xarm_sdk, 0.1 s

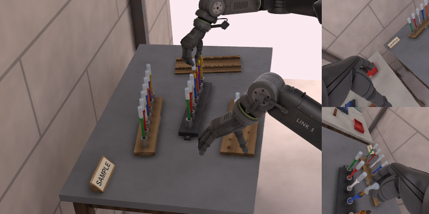R 551 -168 1002, 1 5 -100, 66 75 5, 6, tips 12 31 104, 21 50 105, 4 49 105, -8 36 47, -19 35 42. L 364 437 1117, 0 0 -100, -100 0 0, 81, tips 13 10 103, 18 -89 104, 3 -90 105, -11 -90 102, -24 -88 86. Base. Camera 217 1435 1929, 23 -80 -56, -97 -22 -9
right.set_servo_cartesian([550.9, -168.5, 1002.4, 177.4, -1.7, 139.0])
right.set_gripper_position(63)
right.move_thumb(12.0, 30.8, 103.9)
right.move_index(20.6, 49.6, 104.9)
right.move_middle(4.1, 49.1, 104.9)
right.move_ring(-8.3, 35.5, 46.8)
right.move_little(-18.6, 35.0, 42.5)
left.set_servo_cartesian([363.6, 436.7, 1117.0, 179.9, -0.1, -90.0])
left.set_gripper_position(850)
left.move_thumb(12.6, 10.4, 103.3)
left.move_index(17.7, -89.1, 104.2)
left.move_middle(3.4, -89.6, 105.2)
left.move_ring(-10.5, -90.1, 102.1)
left.move_little(-23.6, -87.9, 85.7)
base.move(0.0, 0.0, 0.0)

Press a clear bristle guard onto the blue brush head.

right.set_servo_cartesian([550.9, -168.6, 984.6, 177.3, -1.8, 139.0])
right.set_gripper_position(0)
right.move_thumb(14.7, 50.1, 96.1)
right.move_index(18.0, 37.5, 100.2)
right.move_middle(4.2, 39.1, 100.5)
right.move_ring(-8.3, 35.6, 46.6)
right.move_little(-18.3, 35.0, 42.8)
left.set_servo_cartesian([363.3, 436.9, 1117.0, 180.0, 0.0, -90.0])
base.move(0.0, -0.1, 0.0)
